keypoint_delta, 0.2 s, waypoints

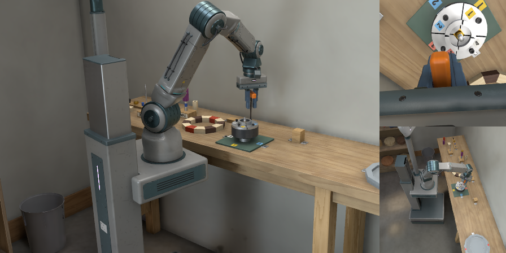R 223 575 1934, -1 100 0, -98 -1 -22, 17. Base. Camera 720, -1 32 95, 100 4 0

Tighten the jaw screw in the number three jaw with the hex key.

R500491501482500497516500503
